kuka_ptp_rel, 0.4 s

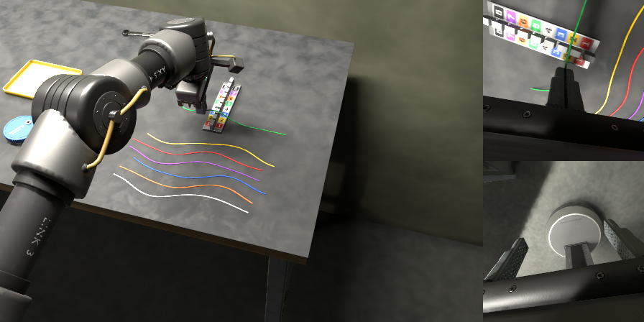R joints 131 0 -106 96 -69 39 -172, 456 0 992, 0 0 -100, 0 -100 0, 110. L joints -61 141 -1 42 -34 54 71, 589 718 891, 12 14 -98, -65 -74 -19, 1. Torso joints 578. Camera 308 15 1602, 30 57 -77, 87 -49 -1

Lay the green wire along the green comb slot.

L: PTP_REL {A1 1.79, A2 1.11, A3 3.08, A4 2.97, A5 0.36, A6 -10.21, A7 1.22}
L: GRIP(0.0)
